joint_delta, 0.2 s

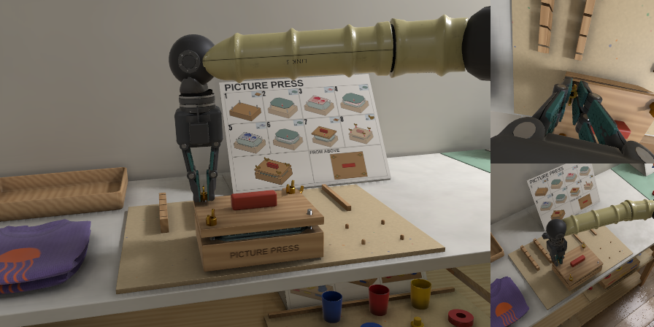R joints 90 7 89 75 90 89 78, 803 186 111, 0 0 -100, -17 -99 0, 13. Torso joints 586. Base. Camera -13 318 376, 93 -25 -26, -26 -96 -4

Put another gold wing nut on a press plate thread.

R501500500500501500465532 B500500500
